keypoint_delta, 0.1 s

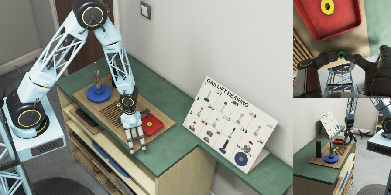R -77 1441 1220, 0 100 0, 34 0 -94, 16, tips 0 -23 158, 30 114 165, 0 16 160, -30 114 165. Camera 2269, 0 69 72, 100 0 0

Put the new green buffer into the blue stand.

R500500500505500486495500514t500504498i500492505m500493497r500492505
